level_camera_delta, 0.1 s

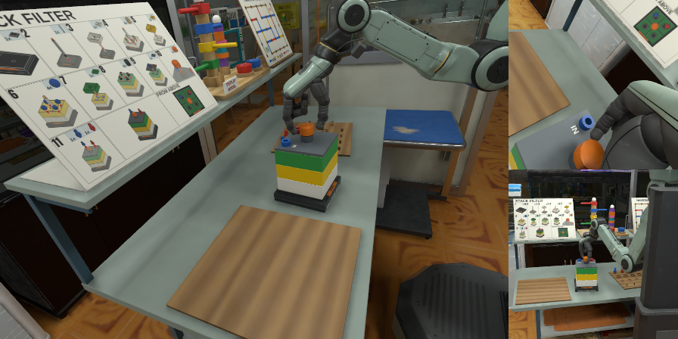R 103 280 672, 9 100 0, -100 9 2, 29, tips 20 24 149, 20 90 150, 8 53 84, -13 49 76. Base. Camera 494, -6 50 86, 99 12 0

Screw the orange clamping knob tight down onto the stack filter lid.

R499500500500461500499t500500500i500500500m500500505r500499503 B500500500
